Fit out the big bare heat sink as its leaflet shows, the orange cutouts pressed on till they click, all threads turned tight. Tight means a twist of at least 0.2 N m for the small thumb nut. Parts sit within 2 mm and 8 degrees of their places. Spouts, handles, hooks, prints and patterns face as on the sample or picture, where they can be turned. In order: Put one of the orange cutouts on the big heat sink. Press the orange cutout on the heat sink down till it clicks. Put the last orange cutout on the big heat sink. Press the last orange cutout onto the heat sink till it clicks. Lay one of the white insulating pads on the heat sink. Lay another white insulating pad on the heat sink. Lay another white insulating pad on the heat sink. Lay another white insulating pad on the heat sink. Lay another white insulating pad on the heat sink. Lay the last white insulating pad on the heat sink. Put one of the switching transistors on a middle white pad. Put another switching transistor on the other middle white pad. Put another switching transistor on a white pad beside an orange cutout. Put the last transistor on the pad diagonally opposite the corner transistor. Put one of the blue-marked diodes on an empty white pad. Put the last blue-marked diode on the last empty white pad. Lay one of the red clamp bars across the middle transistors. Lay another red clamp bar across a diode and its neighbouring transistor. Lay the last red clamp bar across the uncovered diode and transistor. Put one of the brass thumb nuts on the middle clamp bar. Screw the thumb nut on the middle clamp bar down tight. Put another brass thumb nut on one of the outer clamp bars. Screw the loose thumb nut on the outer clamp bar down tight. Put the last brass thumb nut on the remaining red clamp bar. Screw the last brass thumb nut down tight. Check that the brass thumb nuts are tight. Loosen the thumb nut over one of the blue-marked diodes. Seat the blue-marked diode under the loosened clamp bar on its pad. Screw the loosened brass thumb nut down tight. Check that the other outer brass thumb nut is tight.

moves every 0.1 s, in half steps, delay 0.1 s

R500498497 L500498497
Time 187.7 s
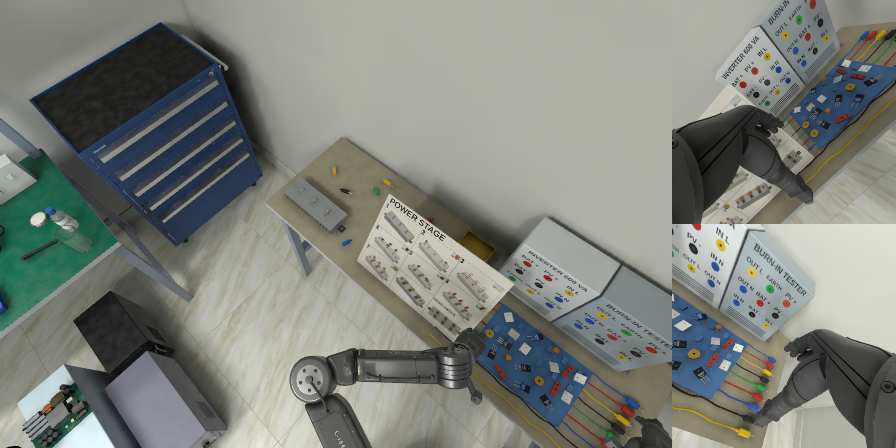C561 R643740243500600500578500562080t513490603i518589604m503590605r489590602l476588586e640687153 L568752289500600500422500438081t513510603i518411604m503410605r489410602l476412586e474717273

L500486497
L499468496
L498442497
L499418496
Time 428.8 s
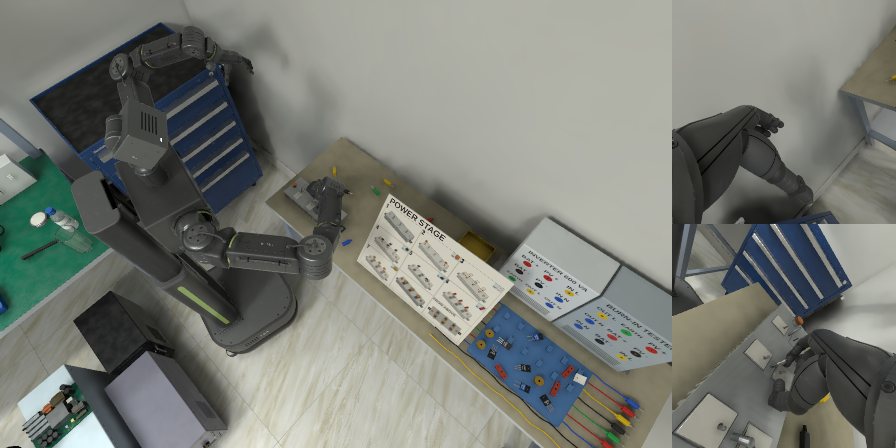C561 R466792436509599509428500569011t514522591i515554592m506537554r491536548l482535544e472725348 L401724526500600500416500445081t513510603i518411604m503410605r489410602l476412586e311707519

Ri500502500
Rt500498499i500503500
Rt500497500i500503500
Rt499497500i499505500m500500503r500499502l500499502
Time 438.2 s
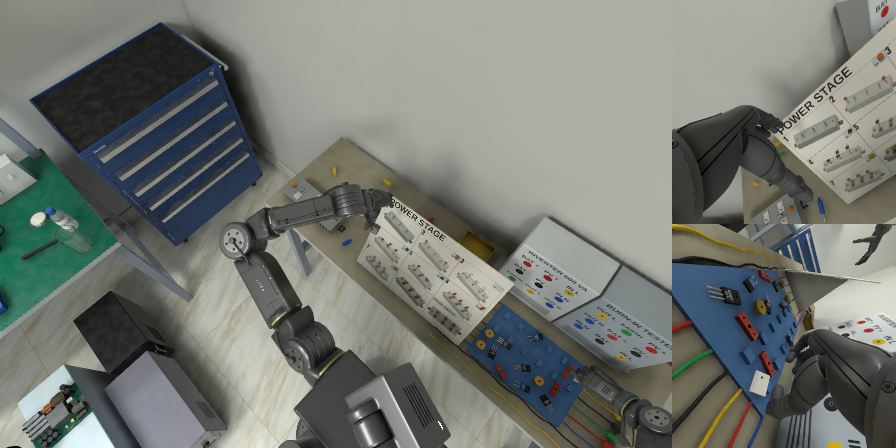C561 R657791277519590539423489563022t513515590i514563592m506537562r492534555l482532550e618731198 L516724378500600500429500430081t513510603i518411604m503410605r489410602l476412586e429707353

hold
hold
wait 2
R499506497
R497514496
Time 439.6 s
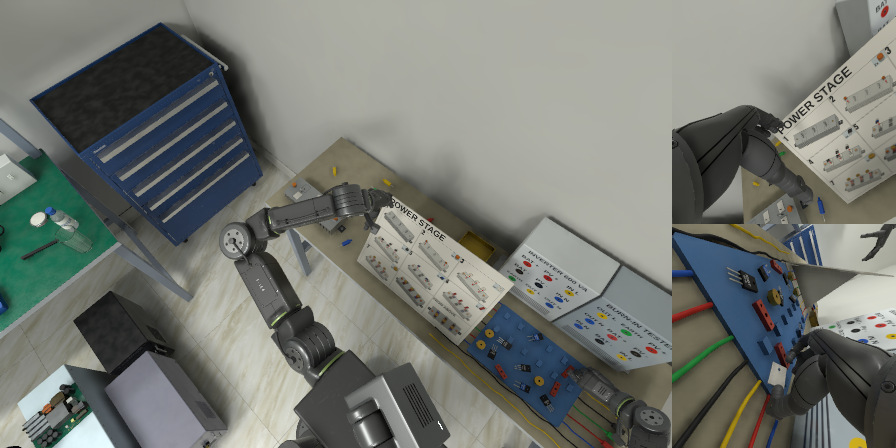C561 R658798278520590539423489563022t513515590i514563592m506537562r492534555l482532550e618735201 L516724377500600499429500430081t513510603i518411604m503410605r489410602l476412586e429707353

R499506502
hold
hold
Rt501503500i500497500
Rt501505500i500495500
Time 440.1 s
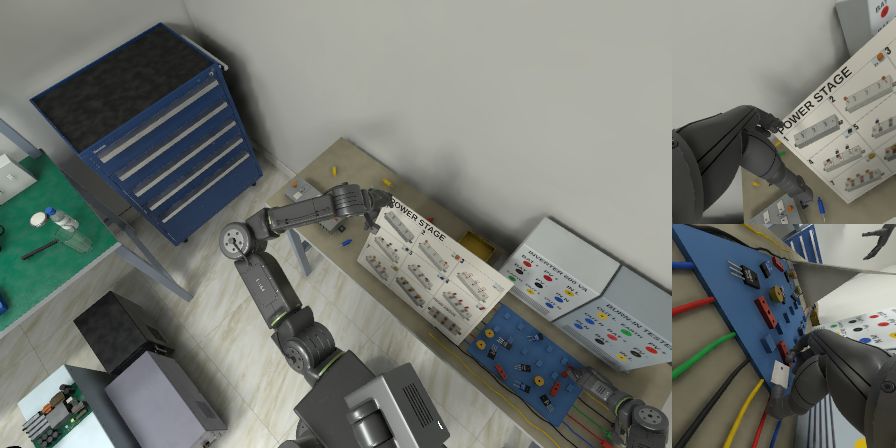C561 R658800278520590539423489563022t513515590i514563592m506537562r492534555l482532550e618736202 L516724377500600500429500430081t513510603i518411604m503410605r489410602l476412586e429707353

Ri501495500
Ri501495500
Rt500501500i501495500
Rt500499500i500498499
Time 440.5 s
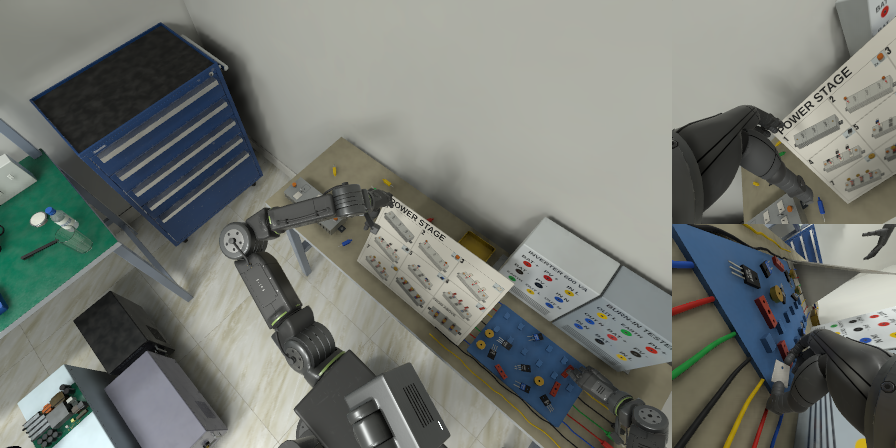C561 R658800278520590539423489563016t514519591i514559592m506537562r492534555l482532550e618736202 L516724378500600500429500430081t513510603i518411604m503410605r489410602l476412586e429707353

Rt500502499i500496498m500500497r500500498l500501499
Rt500503499i500497498l500500498
Rt500505499i500496499r500500497
Ri501495499m500500497l501500498
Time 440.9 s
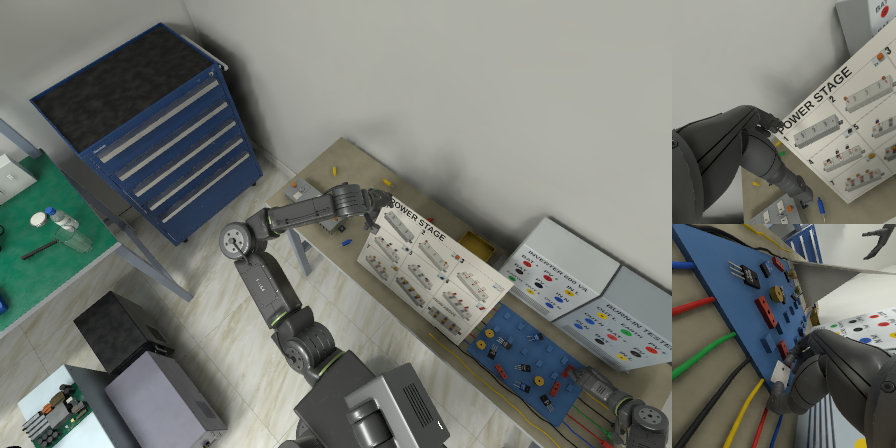C561 R658800278520590539423489563015t514519590i514557591m506537560r492534554l482533549e618736202 L516724377500600500429500430081t513510603i518411604m503410605r489410602l476412586e429707353

Rr500500498l501500498
Rm500500497r500500498
Rm500500497r500500498l500500498
hold
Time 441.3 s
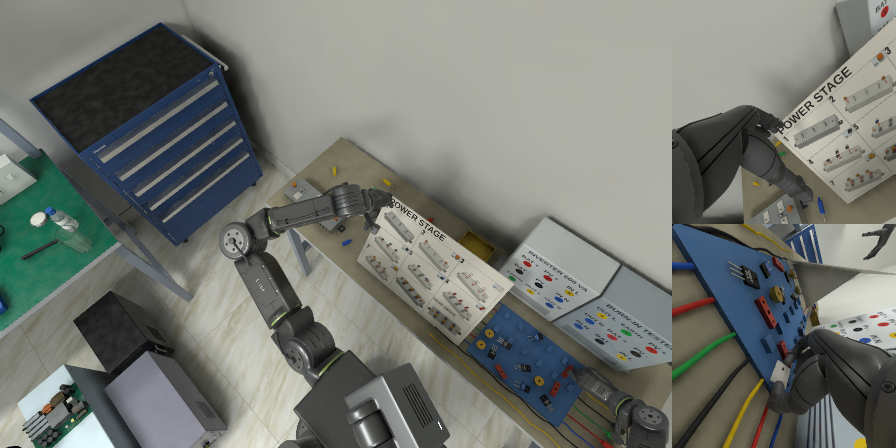C561 R658800278520590539423489563014t514520591i514557592m506537557r492534551l483533546e618736202 L516724377500600500429500430081t513510603i518411604m503410605r489410602l476412586e429707353

hold
R498498499m500501499r500501499l500501499
R498494499
R498488499
R498482499
